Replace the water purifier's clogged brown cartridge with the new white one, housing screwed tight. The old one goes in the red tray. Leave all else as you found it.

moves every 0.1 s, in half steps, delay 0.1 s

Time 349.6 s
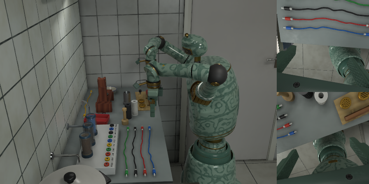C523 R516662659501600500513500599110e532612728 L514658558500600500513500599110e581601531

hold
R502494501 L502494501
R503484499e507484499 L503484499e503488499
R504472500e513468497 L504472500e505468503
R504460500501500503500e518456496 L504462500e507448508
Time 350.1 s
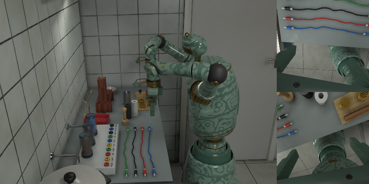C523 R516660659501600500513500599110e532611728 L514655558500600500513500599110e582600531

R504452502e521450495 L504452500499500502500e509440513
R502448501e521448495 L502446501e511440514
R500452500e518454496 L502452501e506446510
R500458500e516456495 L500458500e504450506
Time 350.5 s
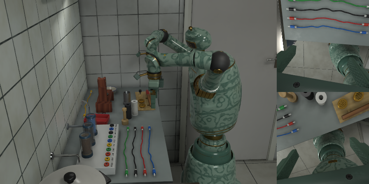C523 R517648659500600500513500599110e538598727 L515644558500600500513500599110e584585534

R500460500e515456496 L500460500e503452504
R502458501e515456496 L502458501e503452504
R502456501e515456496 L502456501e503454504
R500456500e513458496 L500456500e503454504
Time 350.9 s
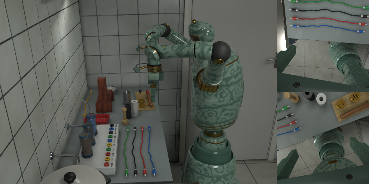C523 R517640659500600500513500599110e540591726 L515636558500600500513500599110e584577535

R500462500e512460495 L500462500e502458501
R500464500e512460495 L500462500e500458500
R500460500e513458496 L500460500e500456500
R500456500e512456495 L500458500e499454502
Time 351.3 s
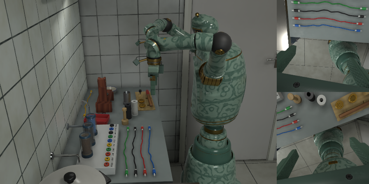C523 R516632658500600500513500599110e543582725 L515627558500600500513500599110e584568535

R502456501e512456495 L500454500e501454503
R499458502e512458495 L500456500e499456502
R499462502e509460496 L500462500501500498500e497458501
R500472500e506464496 L499472502e495462497
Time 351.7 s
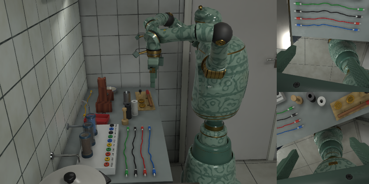C523 R516623659500600500513500599110e546572724 L515618558500600500513500599110e584558536

R498484499e504476497 L499484502e495474497
hold
hold
hold
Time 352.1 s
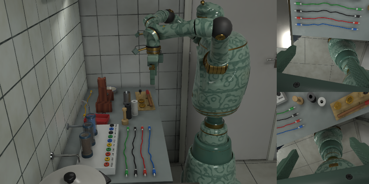C523 R516620658500600500513500599110e546567723 L515616558501600500513500599110e583552535

R502496501
hold
R502498501 L500498500 B501501500
B503505502
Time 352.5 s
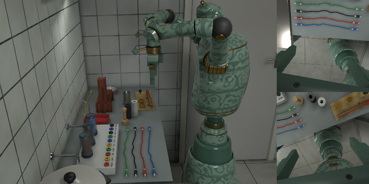C523 R516620659500600500513500599110e546567723 L515615558500600500513500599110e583553535

B507512504
R499500497501500498500 B511520507
R498500495 B515528509
B518534512
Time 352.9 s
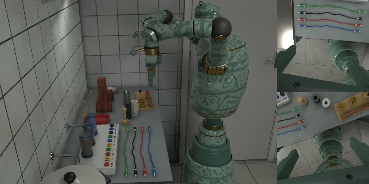C523 R512620652500600500511500599110e542567718 L512615551500600500511500599110e581553531

B521539513
B523543515
B526547516
B527549517
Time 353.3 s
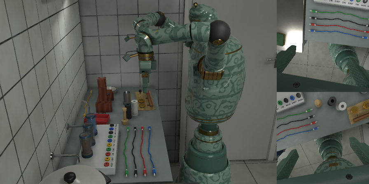C523 R499620628501600500507500600110e525567694 L503615528500600500507500600110e573553509

L501500498 B528551517
B527551517
B526550517
B526548517
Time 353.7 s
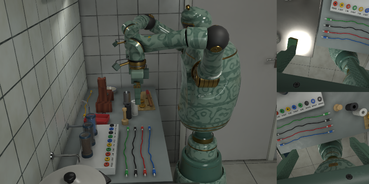C523 R485620601501600500501500600110e508567669 L495615501500600500502500600110e566553486

B524545515
B522540514
B520536512
B517530510
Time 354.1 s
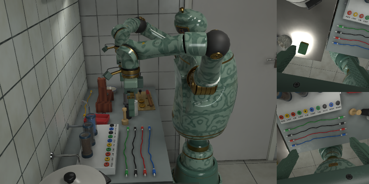C523 R475620579501600501497499600110e496567647 L490616479500600501497499600110e561553468

B513523508
B509516506
B504509503
hold
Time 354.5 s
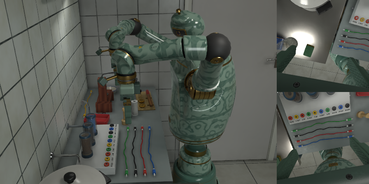C523 R472620569501600501495499600110e491567639 L488616470500600501496499600110e559553461

hold
hold
hold
hold
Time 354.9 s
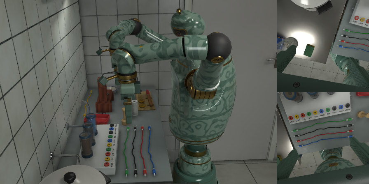C523 R472620570500600500495500600110e491567638 L488615470500600500496500600110e559553460

hold
hold
hold
hold
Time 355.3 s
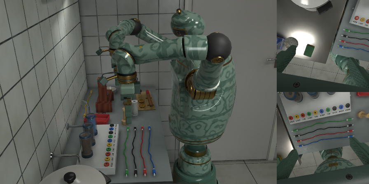C523 R472620570501600500495500600110e491567638 L488615470500600500496500600110e559553460

hold
Le500510491
Le497526474
Le496538464
R500500500500500500460 L500500500500500500468e493542465
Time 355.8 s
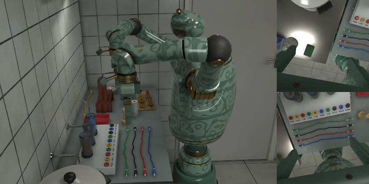C523 R472620570501600500495500600110e491567638 L488615470500600500496500600110e559557455

R498506504499498502500 L507504499500502500500e500540469
R493514510498496504500 L517508497501506503500
R485530521497490510500 L538518490502514505500
R475548532496484516500 L562532484504522506500
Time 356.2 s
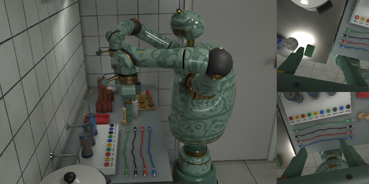C523 R471622570499600500494500600070e490568640 L489616470500600501497499600078e560563451

R467562539494480521500 L567542487504528509500
R461574547492476525500 L560550496504534509500
R459576551494474526500 L540556513503538508500
R459576551494474526500 L521556530500538504500
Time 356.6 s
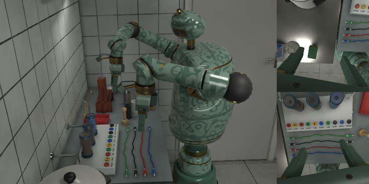C523 R464635578485599494479503598070e488575652 L502625467493600505517497598078e573582442

R460576549492474525500 L498556544498538504500e479550483
R460574549493476523500 L479556555498538504500e442574478
R461572547495476524500 L461554565498538504500e396620479
R465566543495478524500 L447552570497534501500e367652494
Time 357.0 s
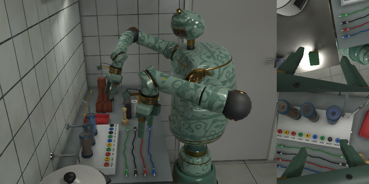C523 R455651589469594484461503592070e489585666 L502638476491599506545498589078e570595438

R473554536496484518500 L436548573497532501500e355642521
R482534522496490512500 L430538577496530503500e365596542
R492518512497494505500 L430538577495530502500e382560548
L428536576496530500500e394536552
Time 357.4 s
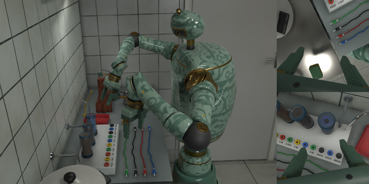C523 R449663596460588476449500586070e491594675 L489648491492599507565500576078e541622441

R501500503500500500500 L426532572496528500500e404526557
L424532571497528501500e413522562
L422530571497528501500e419520567
L423528569496526498500e425524574
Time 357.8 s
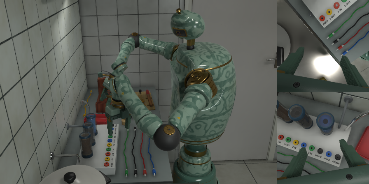C523 R449664597459588475448500585070e492595676 L470657509494600504582503557078e515629457

L421526568496528498500e429518579
R500498500 L419526567498528499500e437514580
L418526566497530501500e443518592
L415524567498534499500e447512597
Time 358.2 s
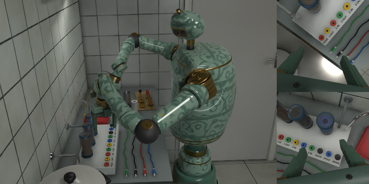C523 R449663596459588475448500586070e492595676 L453663524497600502592502539078e500633475

L419522560498534499500e454504596
L424518549497534501500e464506594
L434516538497536501500
L445516529497536501500
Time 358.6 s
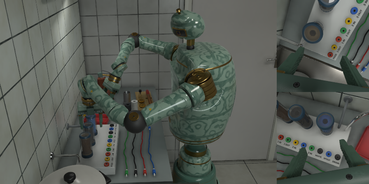C523 R449663597459588475448500586070e492595676 L438667535499600501599501517078e493633491

L462518517499530502500
L479524505500518500500
L492520498
L496510498501502503500
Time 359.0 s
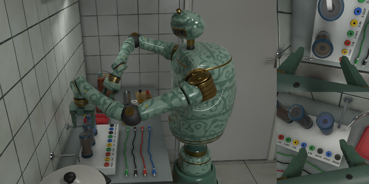C523 R449663597459588475448500586070e492595676 L429671539501600500600499495078e490634504

hold
hold
L503502499
L504512497
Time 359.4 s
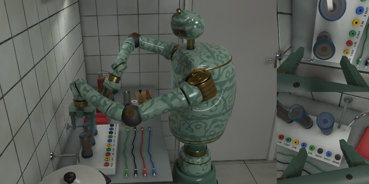C523 R449663597459588475448500586070e492595676 L429672539500600500600500494078e490635504

L504524496
L504540496501500498500
L504554497
L503560499
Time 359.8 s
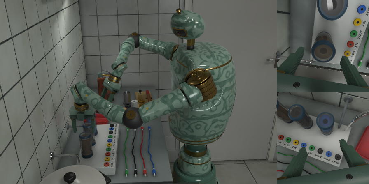C523 R449663597459588475448500586070e492595676 L430677539500600500600500494078e491638504

L501556498
L500542500
L502530501
L502516501
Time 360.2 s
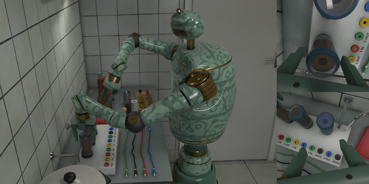C523 R449663597459588475448500586070e492595676 L430689538501600500600499495078e493643505

hold
hold
L500498500500500500460
L500498500500500500460
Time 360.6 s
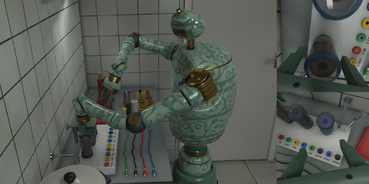C523 R449663597459588475448500586070e492595676 L430692538501600500600499494078e494644505

L500498500500500500460
L503498499499500502490
L503498499499500502490
L503498499500500500490
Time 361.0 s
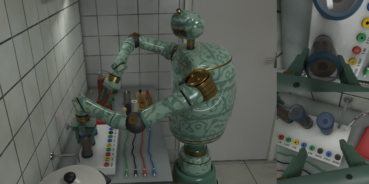C523 R449664597459588475448500586070e492595676 L430691538501600500600499494057e494644505

R503498499
hold
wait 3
L503498499500478500500
L503498499500452500500
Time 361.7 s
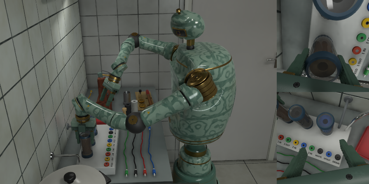C523 R449663596459588475448500586070e492595676 L430691538501600500600499496057e494644505

L503498499500422500500
L501498498503398499500
L501498498503388499500
L500498500503390499500
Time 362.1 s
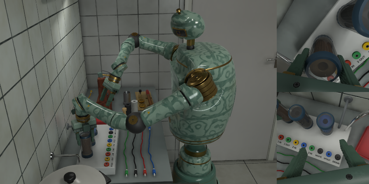C523 R449663596459588475448500586070e492595676 L430691538500600500584500554057e494644505

L500498500503390499500
L500498500504388500500
L501498498504390500500
L501498498504392500500
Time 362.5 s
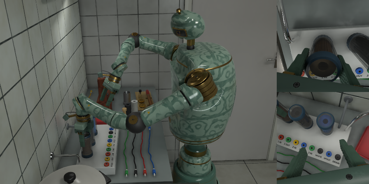C523 R449663596459588475448500586070e492595676 L430691538500600498518501598057e494644506

L501498498506388501500
L500498500506390501500
L501498498506390501500
L501498498506390501500
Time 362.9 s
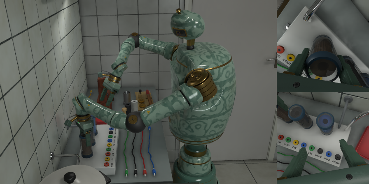C523 R449663597459588475448500586070e492595676 L430691539501600498441503580057e494644506

L501498498508388502500
L501498498507396504513
L501498498505436503500
L501498498505476503500
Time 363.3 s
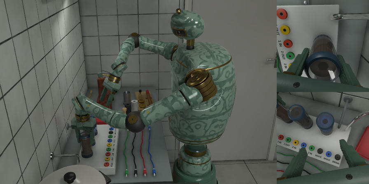C523 R449664597459588475448500586070e492595676 L430691538502600498402502517070e494644507

hold
L499498502501508503500
L500498500501546503500
L500498500499586502500
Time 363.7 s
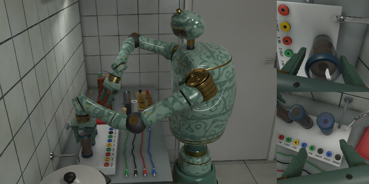C523 R449663596459588475448500586070e491595676 L430691538501600500402501519070e494644506

L500500500499604502500
L500498500499608502500
L503500499497610501500
L502498501497610501500
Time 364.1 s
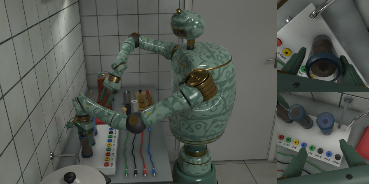C523 R449663596459588475448500586070e492595676 L430691538500600500442500582070e494644505

L500498500497608501500
L500498500499608502500
L502500501499608502500
L502500501497608501500
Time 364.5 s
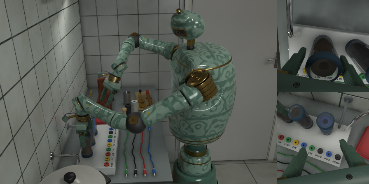C523 R449663596459588475448500586070e492595676 L430691538500600500529500596070e494644505

L502500501497608501500
L500498500499608502500
L501498498499608502500
L503498499497606501500
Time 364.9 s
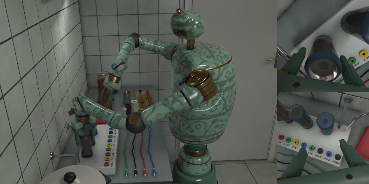C523 R449663596459588475448500586070e492595676 L430691538500600501584500554070e494644505

L502500501497608501500
L499500502497610501500
L500498500499610502500
L501498498499608502500
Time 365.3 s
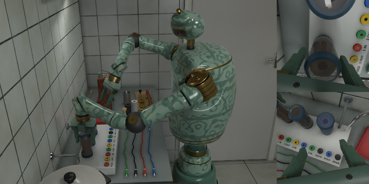C523 R449663596459588475448500586070e492595676 L430691538501600500597499477070e494643505

L501500498499606502500
L502500501497606501500
L502498501496608503500
L500498500499608502500
